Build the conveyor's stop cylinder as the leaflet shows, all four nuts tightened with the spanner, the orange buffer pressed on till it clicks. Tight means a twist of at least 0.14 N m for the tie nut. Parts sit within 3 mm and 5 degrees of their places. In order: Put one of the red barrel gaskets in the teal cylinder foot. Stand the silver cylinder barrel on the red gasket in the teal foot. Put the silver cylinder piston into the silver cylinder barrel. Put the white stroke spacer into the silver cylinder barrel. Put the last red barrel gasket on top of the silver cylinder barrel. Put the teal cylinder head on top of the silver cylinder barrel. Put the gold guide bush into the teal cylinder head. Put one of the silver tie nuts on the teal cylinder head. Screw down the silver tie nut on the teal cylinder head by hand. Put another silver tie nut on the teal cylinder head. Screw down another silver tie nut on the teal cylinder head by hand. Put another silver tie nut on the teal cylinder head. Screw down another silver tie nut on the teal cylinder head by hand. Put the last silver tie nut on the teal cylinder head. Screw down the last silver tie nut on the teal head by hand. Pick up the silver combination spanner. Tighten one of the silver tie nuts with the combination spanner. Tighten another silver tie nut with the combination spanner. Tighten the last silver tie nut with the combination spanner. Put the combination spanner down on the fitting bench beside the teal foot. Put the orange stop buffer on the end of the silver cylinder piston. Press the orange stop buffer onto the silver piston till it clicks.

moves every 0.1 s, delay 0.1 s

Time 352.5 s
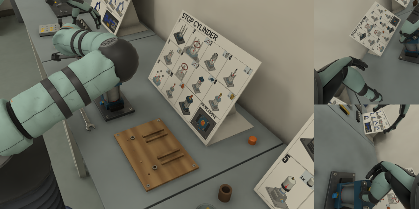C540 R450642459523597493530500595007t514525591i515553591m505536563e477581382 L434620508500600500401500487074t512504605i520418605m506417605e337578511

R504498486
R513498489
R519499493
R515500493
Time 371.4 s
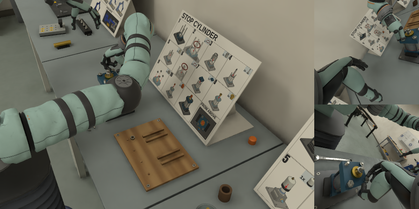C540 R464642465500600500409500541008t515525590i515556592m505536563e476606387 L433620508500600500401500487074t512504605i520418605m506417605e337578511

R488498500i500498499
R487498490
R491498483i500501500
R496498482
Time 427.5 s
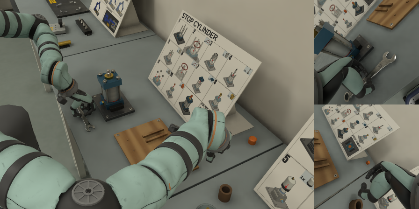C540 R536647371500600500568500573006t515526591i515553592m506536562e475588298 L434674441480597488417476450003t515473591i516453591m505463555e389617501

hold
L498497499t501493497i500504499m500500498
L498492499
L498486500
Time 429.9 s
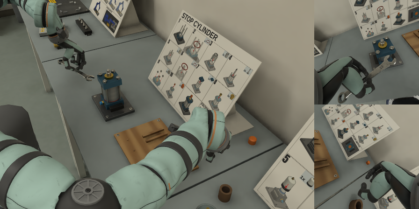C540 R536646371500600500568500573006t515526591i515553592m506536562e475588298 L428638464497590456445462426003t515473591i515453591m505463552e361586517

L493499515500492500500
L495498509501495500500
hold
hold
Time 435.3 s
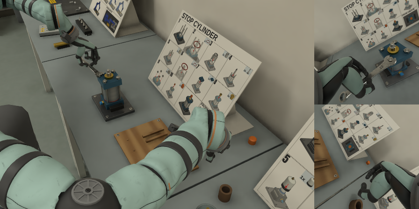C540 R536647371500600500568500573006t515526591i515553592m506536562e475588298 L439643473501595470421482441003t515473590i515452592m505463552e360593516

L499499499
L499499498499501500500
hold
L499498499500500500500
hold
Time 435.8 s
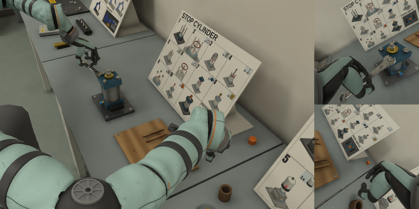C540 R536646371500600500568500573006t515526591i515553592m506536562e475588298 L439643473500595469421481441003t515473590i515452592m505463552e360593516

hold
L504498502500508500500
L508498505500516500500
L510499505500518500500
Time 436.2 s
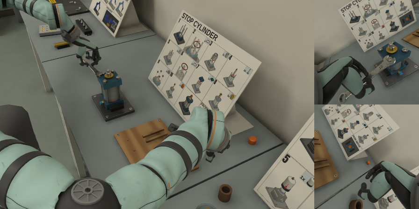C540 R536646371500600500568500573006t515526591i515553592m506536562e475588298 L442643474495595470413481454003t515473590i515452592m505463552e359593516

L510499505500517500500
L506498502500511499500
hold
hold
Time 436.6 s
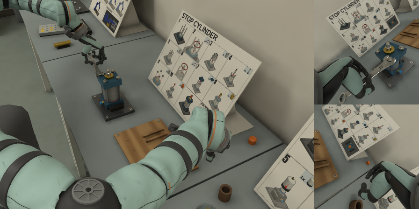C540 R536647371500600500568500573006t515526591i515553592m506536562e475588298 L444643475492595471408482466003t514473590i515452592m505463552e360593516

L504498501500508500500
L510498502500516500500
L512498502500518500500
L511499501500517500500
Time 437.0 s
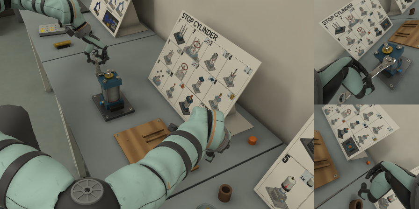C540 R536646371500600500568500573006t515526591i515553592m506536562e475588298 L448643476485595473403481488003t514473590i515452592m505463552e363594516

L506499500500510499500
L501498499
L499498499501501500500
hold
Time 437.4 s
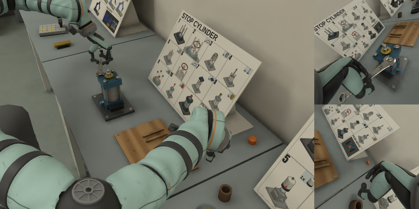C540 R536646371500600500568500573006t515526591i515553592m506536562e475588298 L449643477484595474402482494003t514473590i515452592m505463552e364595515

hold
L503498499500504500500
L505498499500508500500t501494498i501505497
L503498499500506500500
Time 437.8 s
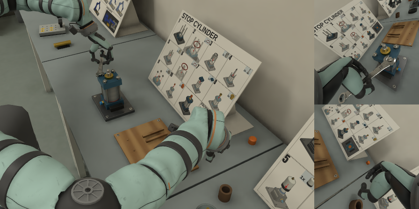C540 R536646371500600500568500573006t515526591i515553592m506536562e475588298 L450643477482595476402481501003t514473590i515452592m505463552e366596515

hold
hold
L502498499500504500500
L504498499500506500500
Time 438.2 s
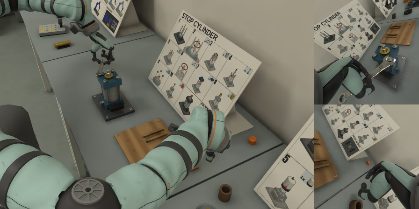C540 R536646371500600500568500573006t515526591i515553592m506536562e475588298 L451643477481595476402481504003t515473591i515452592m505463552e367596515

L503499498500504499500
hold
L499498499
hold
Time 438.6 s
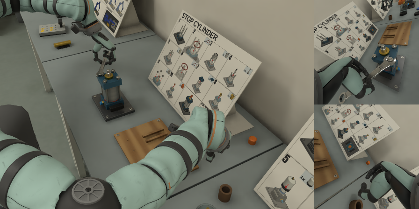C540 R536646371500600500568500573006t515526591i515553592m506536562e475588298 L452643477481595477402482508003t515473591i515452592m505463552e368597515

L500498499500501500500
L502498498500504500500
L503498498500506500500
L502498499500504500500
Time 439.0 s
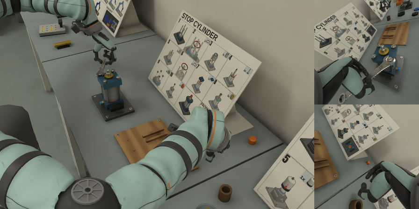C540 R536646371500600500568500573006t515526591i515553592m506536562e475588298 L453643476479595478402482513003t514473591i515452592m505463552e369597514

hold
L500498499
hold
hold
L502498499500503500500
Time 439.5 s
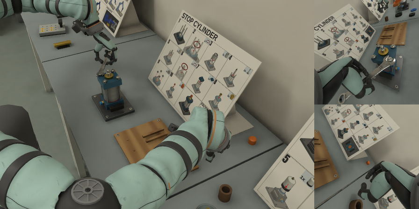C540 R536646371500600500568500573006t515526591i515553592m506536562e475588298 L453643476479595478403482514003t514473591i515452592m505463552e370597514

L504498498500506500500
L503498498500505500500
hold
hold
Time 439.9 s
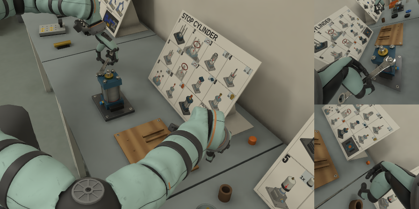C540 R536646371500600500568500573006t515526591i515553592m506536562e475588298 L454643476478595479404482520003t514473591i515452592m505463552e372598514

hold
L501499499500503500500
L503499498500506500500
hold
L501498498500502500500
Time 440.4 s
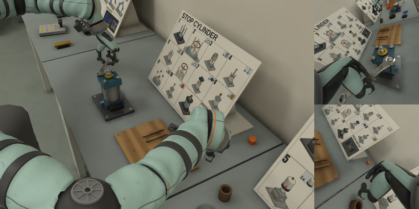C540 R536646371500600500568500573006t515526591i515553592m506536562e475588298 L455643476476595481405481525004t514474591i515453592m505463552e373599513

hold
hold
L501498498500503500500
L503498498500506500500
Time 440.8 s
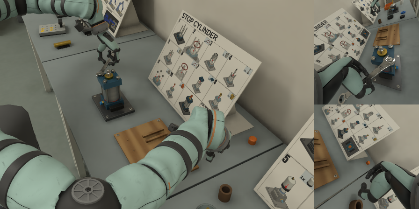C540 R536646371500600500568500573006t515526591i515553592m506536562e475588298 L455643476476595481406481528004t514474591i515453592m505463552e374599513

L503498498
hold
hold
hold
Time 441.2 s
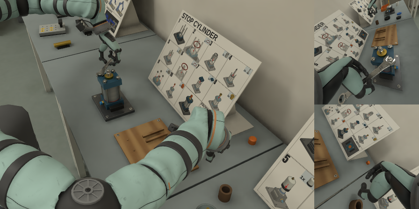C540 R536646371500600500568500573006t515526591i515553592m506536562e475588298 L456643476475595482407481531004t514474591i515453592m505463552e375599513

L501498498500504499500
L503498497500507499500
L503498497
hold
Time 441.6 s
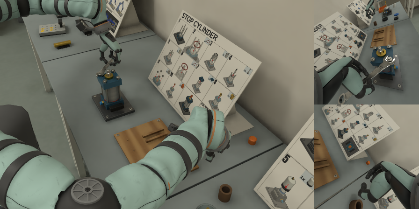C540 R536646371500600500568500573006t515526591i515553592m506536562e475588298 L457643476475595484409482537004t515474591i515453592m505463552e377600512

hold
hold
L501498498500504500500
L503498497500507500500
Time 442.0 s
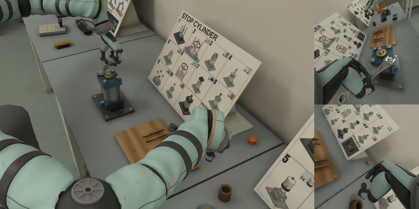C540 R536646371500600500568500573006t515526591i515553592m506536562e475588298 L457643475475595484409482537004t514474591i515453592m505463552e378600512

L503498497
hold
hold
hold
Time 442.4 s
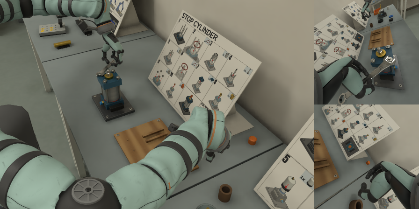C540 R536646371500600500568500573006t515526591i515553592m506536562e475588298 L458643475474595485411482542004t515474591i515453592m505463552e379600511

L502498497500504500500
L503498496500507500500
L502498497
hold
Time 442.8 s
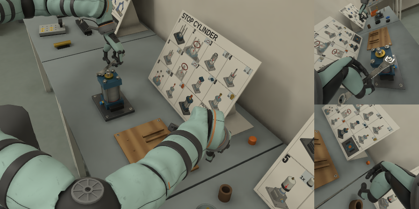C540 R536647371500600500568500573006t515526591i515553592m506536562e475588298 L459643475473595487414482548004t515474591i515453592m505463552e381600511

L500498498
hold
L500498498500501500500
L501498497500503500500
L503498497500505500500
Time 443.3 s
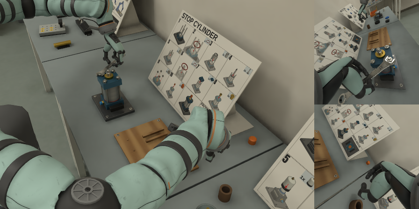C540 R536646371500600500568500573006t515526591i515553592m506536562e475588298 L459643475472595488415482549004t515474591i515453592m505463552e382601510

L502498497500504500500
hold
Lt502493497
hold
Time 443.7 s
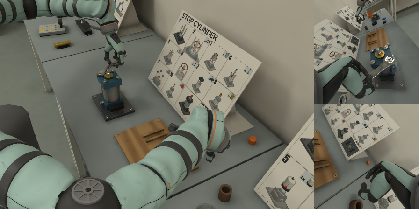C540 R536646371500600500568500573006t515526591i515553592m506536562e475588298 L460643474472595489417482552004t515475592i516453591m505463552e383601510

L499499499500499500500
L497499500500494500500
L494498502500490500500
L494498502500493500500t502492496
hold
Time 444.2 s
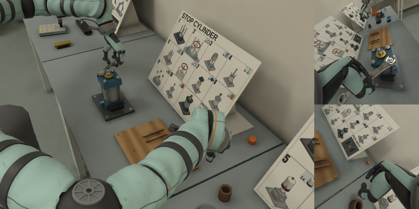C540 R536646371500600500568500573006t515526591i515553592m506536562e475588297 L459643475473595486412482544004t515474591i515453591m505463552e380600511

L499499502
L500499503
L500497504
L500497504
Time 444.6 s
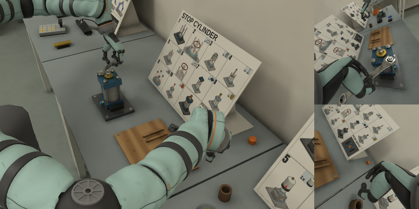C540 R536647371500600500568500573006t515526591i515553592m506536562e475588298 L459643476473595486412482544004t516474591i515453591m505463552e380600511

L500497505
L499497505
L499496505
L500495506
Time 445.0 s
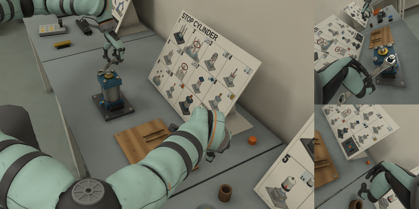C540 R536647371500600500568500573006t515526591i515553592m506536562e475588298 L459642478473595486412482544004t516474591i515453591m505463552e380600511

L501494507
L500494507
L499495505501497500500
L497496504501495500500
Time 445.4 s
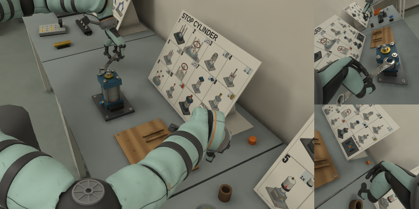C540 R536647371500600500568500573006t515526591i515553592m506536562e475588298 L460640481473595486411481541004t517474591i515452592m505463552e379598512

L495497505501492500500t499493497
L495496506500488500500
L494496507500485500500
L493496507501483500500
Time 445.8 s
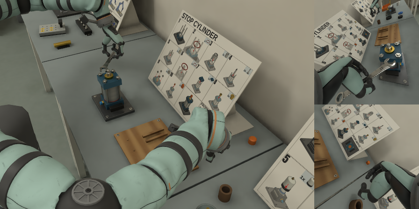C540 R536647371500600500568500573006t515526591i515553592m506536562e475588298 L458639484476595482405481526004t516473591i515452592m505463552e375596513

L493497506501483500500
L493498505501482500500
L494499504501483500500
L494500502501485500500
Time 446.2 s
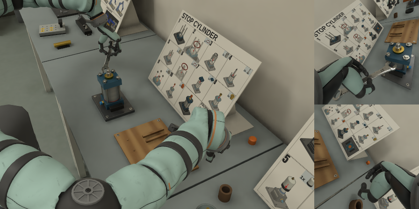C540 R536646371500600500568500573006t515526591i515553592m506536562e475588298 L456639486481596478402481499004t515473591i515452592m505463552e369593515

L495500501501487500500
L496499501501490500500
L497499501500493501500
L497499501500495501500
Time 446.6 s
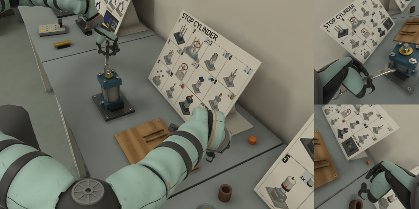C540 R536647371500600500568500573006t515526591i515553592m506536562e475588298 L454640487485596476404480482004t515473591i515452592m505463552e367592516

hold
hold
hold
L497499502
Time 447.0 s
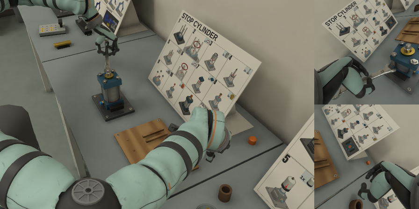C540 R536647371500600500568500573006t515526591i515553592m506536562e475588298 L454640487485596476404480481004t515473591i515452592m505463552e367592516

L494501505
L489503509
L484505514
R499498500 L481507517
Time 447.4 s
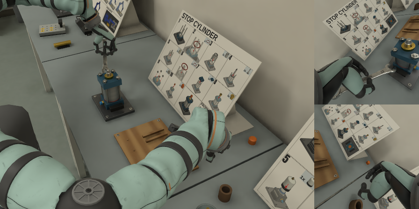C540 R536647371500600500568500573006t515526591i515553592m506536562e475588298 L450642491485596476404480481004t515473591i515452592m505463552e362591516

L481509518
L482513516
L484517512
L487520508
